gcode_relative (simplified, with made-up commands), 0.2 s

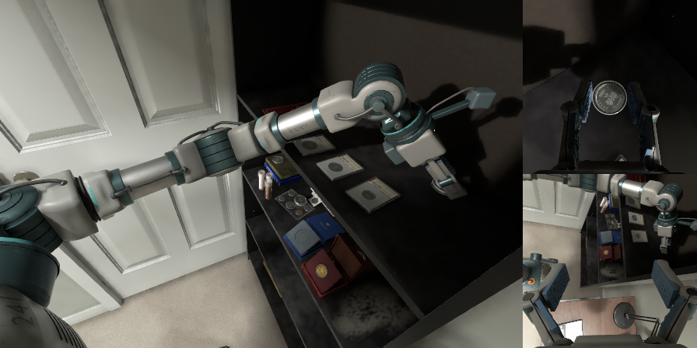R 349 -110 1383, 28 73 -63, 91 2 42, 96. L 733 62 1144, 62 -44 -66, -57 -82 1, 43. Base. Camera 312 -106 1437, 26 69 -67, 94 -35 0

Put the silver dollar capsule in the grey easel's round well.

T2 G91 G1 X-6.4 Y1.6 Z1.2 A-0.2 B0.1 C-0.7 S40.3
